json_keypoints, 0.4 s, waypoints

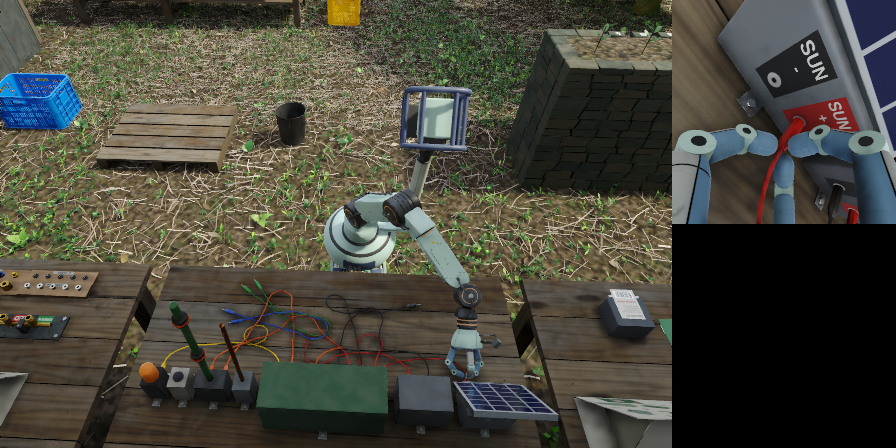R 685 316 40, 82 -2 -58, 27 -87 41, 12, tips 0 -15 132, 11 6 132, -12 7 132. Base. Camera 1264 -60 1359, -67 -2 -74, -4 100 0
{"arm": {"points": [587.0, 318.7, 108.9, 680.8, 330.0, 33.2, 689.4, 302.1, 46.4], "thumb": [0.0, -15.1, 132.5], "index": [11.3, 6.5, 131.7], "middle": [-12.0, 6.9, 132.2]}, "base": [0.0, 0.0, 0.000]}

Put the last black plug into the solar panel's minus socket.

{"arm": {"points": [560.4, 287.5, 150.0, 635.5, 321.7, 59.4, 659.2, 282.6, 77.7], "thumb": [0.0, -22.1, 132.1], "index": [19.1, 11.5, 132.5], "middle": [-20.1, 10.9, 132.2]}, "base": [-0.4, 0.0, 0.001]}
